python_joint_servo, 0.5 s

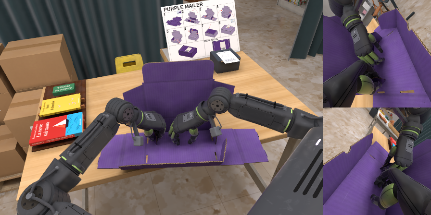R joints 88 3 -82 71 94 -60 -23, 495 152 818, 10 1 -99, 5 100 1, 28, tips 14 26 124, 21 69 125, 4 69 125, -13 71 122, -27 73 109. L joints 76 63 -64 101 94 -67 -34, 504 259 831, 20 10 -97, -41 91 1, 0, tips 15 -42 124, 21 -55 125, 4 -53 125, -13 -52 121, -27 -52 109. Torso joints 226. Base. Camera -73 186 1461, 76 5 -64, 1 -100 -6
right.servo_j([1.535, 0.052, -1.423, 1.240, 1.637, -1.046, -0.404])
right.gripper.move(0.028)
right.move_thumb(0.014, 0.026, 0.124)
right.move_index(0.021, 0.069, 0.125)
right.move_middle(0.004, 0.069, 0.125)
right.move_ring(-0.013, 0.071, 0.122)
right.move_little(-0.027, 0.073, 0.109)
left.servo_j([1.325, 1.096, -1.115, 1.770, 1.647, -1.175, -0.590])
left.gripper.move(0.000)
left.move_thumb(0.015, -0.042, 0.124)
left.move_index(0.021, -0.055, 0.125)
left.move_middle(0.004, -0.053, 0.125)
left.move_ring(-0.013, -0.052, 0.121)
left.move_little(-0.027, -0.052, 0.109)
torso.move(0.226)
base.move(0.000, 0.000, 0.000)

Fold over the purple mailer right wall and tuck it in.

right.servo_j([1.518, 0.046, -1.436, 1.223, 1.631, -1.042, -0.418])
right.gripper.move(0.025)
right.move_thumb(0.015, 0.029, 0.123)
right.move_index(0.021, 0.067, 0.124)
right.move_ring(-0.012, 0.070, 0.122)
left.servo_j([1.288, 1.093, -1.127, 1.747, 1.645, -1.151, -0.607])
left.move_thumb(0.019, -0.072, 0.109)
left.move_index(0.020, -0.038, 0.118)
left.move_middle(0.004, -0.044, 0.121)
left.move_ring(-0.012, -0.049, 0.120)
left.move_little(-0.027, -0.051, 0.109)
